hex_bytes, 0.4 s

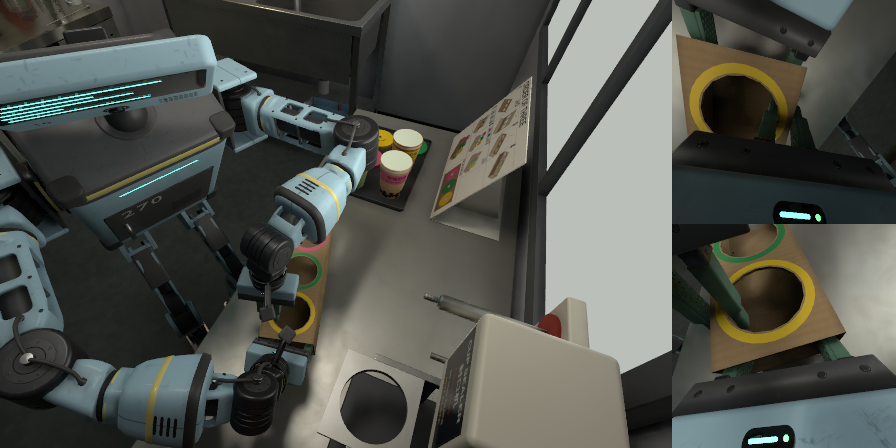R -70 733 297, 19 61 77, 97 0 -24, 74. L -120 703 331, -8 99 -13, -99 -6 12, 18. Base. Camera 751, 3 77 64, 100 -3 0

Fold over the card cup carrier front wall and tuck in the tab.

7ED8067F87FB8E180B5177F57FA82E7ED80A7FEEBE800800800
